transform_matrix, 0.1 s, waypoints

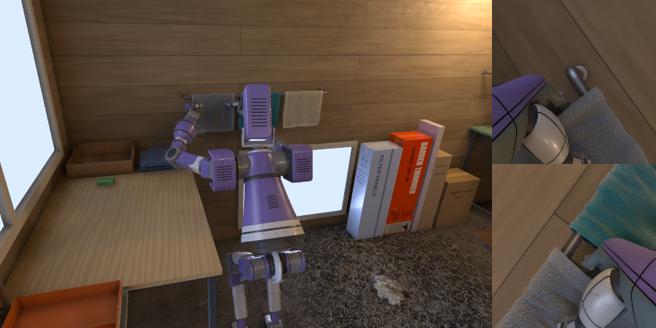R 782 -1 332, 70 72 -1, 72 -70 0, 40, tips 15 20 124, 21 74 125, 4 75 125, -13 74 122. L 780 197 331, 71 -70 0, -70 -71 1, 39, tips 15 -20 125, 21 -73 126, 4 -73 125, -13 -74 122. Base. Camera -1289 451 837, 88 -25 -40, -26 -97 2
right matrix: 0.004 0.716 0.698 0.782 0.005 -0.698 0.716 -0.001 1.000 0.001 -0.006 0.332; gripper: 0.040; thumb: 0.015 0.020 0.124; index: 0.021 0.074 0.125; middle: 0.004 0.075 0.125; ring: -0.013 0.074 0.122
left matrix: 0.004 -0.701 0.713 0.780 0.005 -0.713 -0.701 0.197 1.000 0.006 0.001 0.331; gripper: 0.039; thumb: 0.015 -0.020 0.125; index: 0.021 -0.073 0.126; middle: 0.004 -0.073 0.125; ring: -0.013 -0.074 0.122
base: 0.000 0.000 0.000

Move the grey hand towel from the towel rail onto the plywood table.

right matrix: 0.010 0.716 0.698 0.782 0.004 -0.698 0.716 -0.001 1.000 -0.004 -0.010 0.332; gripper: 0.029; thumb: 0.015 0.025 0.124; index: 0.021 0.067 0.125; middle: 0.004 0.069 0.125; ring: -0.013 0.067 0.122
left gripper: 0.027; thumb: 0.015 -0.025 0.125; index: 0.021 -0.065 0.126; middle: 0.004 -0.067 0.125; ring: -0.013 -0.066 0.122
